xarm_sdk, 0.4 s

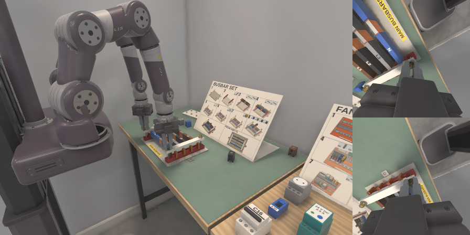R 358 -99 945, 0 0 -100, -95 30 0, 12. L 360 145 944, 0 -1 -100, -73 68 -1, 12. Base. Camera 33 -725 1361, 48 79 -38, 84 -53 -6
right.set_servo_cartesian([357.6, -99.4, 945.0, 180.0, -0.1, -107.6])
right.set_gripper_position(108)
left.set_servo_cartesian([360.0, 144.6, 944.2, -179.3, -0.3, -132.8])
left.set_gripper_position(108)
base.move(0.0, 0.0, 0.0)

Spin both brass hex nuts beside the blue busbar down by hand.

right.set_servo_cartesian([357.6, -100.2, 945.2, 179.9, -0.1, -148.5])
right.set_gripper_position(63)
left.set_servo_cartesian([360.0, 144.8, 944.4, -179.2, 0.2, -174.3])
left.set_gripper_position(62)
base.move(0.2, 0.1, 0.0)
